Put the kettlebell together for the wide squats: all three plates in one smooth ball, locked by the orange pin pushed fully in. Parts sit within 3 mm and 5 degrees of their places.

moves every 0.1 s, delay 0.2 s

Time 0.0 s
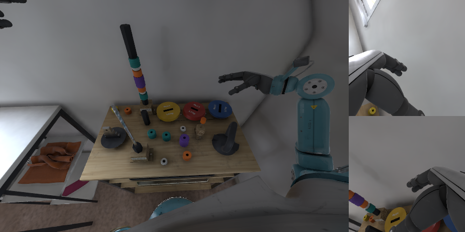C551 R548563341405529495501521598096t515488623i521606624m504606625e601594266 L419508324538519590590471468096t515512623i521394624m504394625e377539247

hold
R499500500
R497498499499499502500
R492495498498497505500
R487491496497495508500e500499503
R482487494496494511500e501498504
R478484492494492514500e499499506
R474480490492490517500e497499508
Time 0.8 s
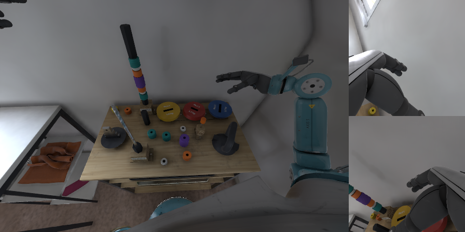C551 R544561340403523490496523597096t515488623i521606624m504606625e601594267 L419508324538519590590471468096t515512623i521394624m504394625e377539247

R473476488489488519500e498499509
R473473485486486521500e498498510
R474470484482485523500e497498511
R476467485479483525500e496498512
R478466486475481525500e496497513
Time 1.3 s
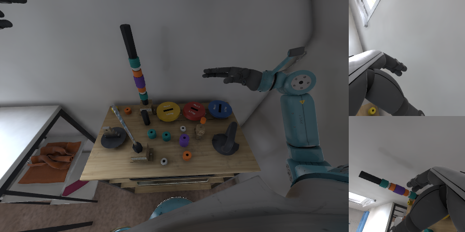C551 R531548334405488470468534589096t515488623i521606624m504606625e600593271 L419508324538519590590471468096t515512623i521394624m504394625e377539247

R482465489471480525500e496497514
R485466492467478524500e496496514
R487469498462476523500e496495514
R489472505459475521500e496494514
R489476511456474519500e497494515
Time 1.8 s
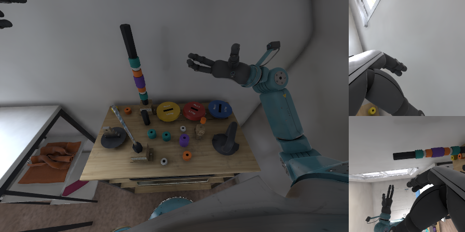C551 R521528326437433462424544548096t515488623i521606624m504606625e598591278 L419508324538520590590471468096t515512623i521394624m504394625e377539247

R488481518453473516500e497493516
R486487524451472514500e497492516
R483493527450472512500e497490516
R478499529449473509500e498488517
R474505530447474506500e499486518
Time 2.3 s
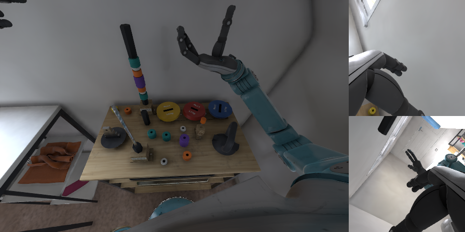C551 R515515338474406521408518466096t515488623i521606624m504606625e595586289 L419508324538519590590471468096t515512623i521394624m504394625e377538247

R471511530445475503500e500483519
R471516527445479499500e502480518
R474518520449484494500
R480520511453488492500
R486522504457492490500
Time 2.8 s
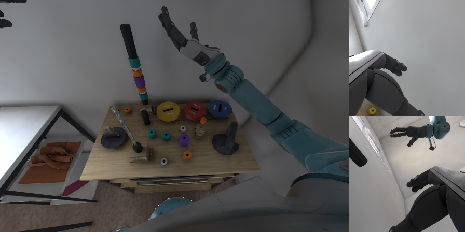C551 R500522355456459580430459441096t515488623i521606624m504606625e595577298 L419508324538519590590471468096t515512623i521394624m504394625e377539247

R490524498460494489500
R493527492462496488500
R498529487463498488500e506479508
R502529483466499487500
R506527481469501487500
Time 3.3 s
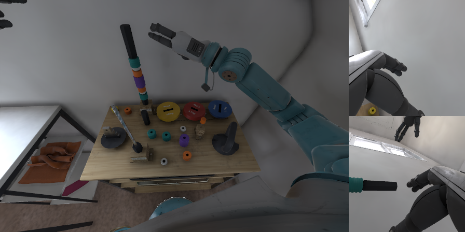C551 R493536356445526580427439469096t515488623i521606624m504606625e597569303 L419508324538519590590471468096t515512623i521394624m504394625e377539247

R509526479471502487500
R512524479474503487500
R513521479478503487500e505484504
R514518480481503488500
R515515483483504489500
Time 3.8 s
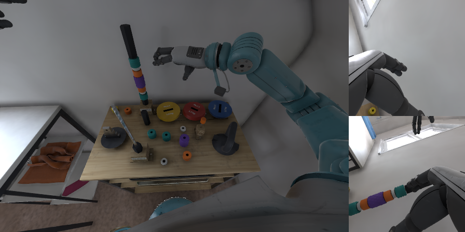C551 R497552344459575551414450504096t515488623i521606624m504606625e600561305 L419508324538519590590471468096t515512623i521394624m504394625e377539247

R514512485486504490500
R512510487489503491500
R509508489492502493500
R506505493494502496500
R504502496497501498500
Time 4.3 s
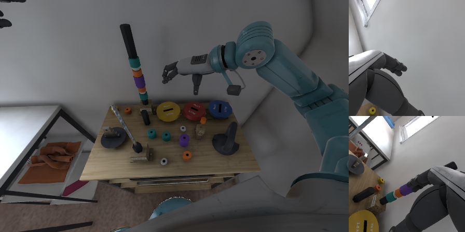C551 R505561334478593529407471522096t515488623i521606624m504606625e602555306 L419508324538519590590471468096t515512623i521394624m504394625e377538247

hold
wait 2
Rt500499500i500502500
Rt500493497i500508496m500504498
Rt498486492i500515492m500513492
Rt500481487i500520487m500516489
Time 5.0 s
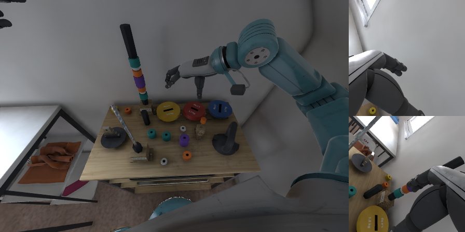C551 R507562332482595524406476525096t515487623i521606624m504606625e602554306 L419508324538519590590471468096t515512623i521394624m504394625e377538247

Rt500483487i500519486m500515489
Rt502489491m500512491
Rt499495495i500505493m500508493
Ri500502497
Rt500500499
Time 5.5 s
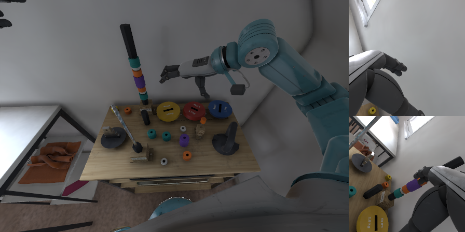C551 R507562332482595524406476525096t515464607i521629608m504629610e602554306 L419508324538519590590471468096t515512623i521394624m504394625e377538247

R498505505499500499500t501501501i500499501m500500501 L502507499497503501500
R495514514497499498500t501506504i500495503m500497502 L504519499493507504500
R492520520496499497500t500501501i500499500m500499500 L506528499489511506500
R491521521496498497500t500506504i500496502m500497501 L507531498488512506500
R491520521496498497500t500499500i500501500m500499501 L507529498488512507500
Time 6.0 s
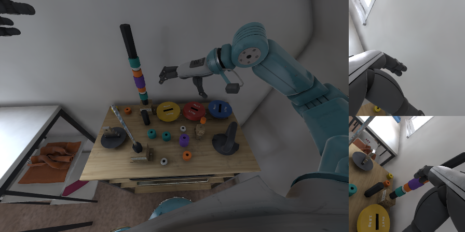C551 R506566336484596521405479524096t515467608i521627609m504628609e600555307 L421513324543527586589473464096t515512623i521394624m504394625e376540246

R491520520496499497500t500501501i500500501 L508529498489512508500
R492520520497499497500t500506505i500496503m500498502 L508528499489512508500e497502493
R492520520497499497500t500500501i500501500m500501500 L507528499489512508500
R492519519497499497500t500497498i500501499m500501500 L507527498490513509500
R492519519496498497500i500502499m500501500 L507529499490513510500
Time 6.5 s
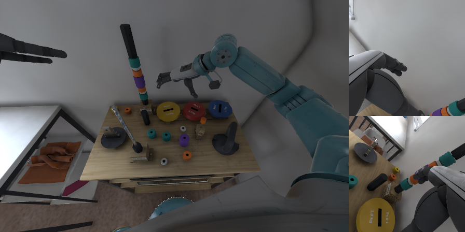C551 R501577346489598514404486523096t515471612i521624611m504626611e592560311 L425530322555550567583475450096t515512623i521394624m504394625e374543241

R492519519496498497500 L507528499490512510500
R492519519497499498500 L508528499491512510500
R492519520497499498500 L509528499492512511500
R492520521497499497500 L509529499492512511500
R491521522497498497500 L509531499493512511500
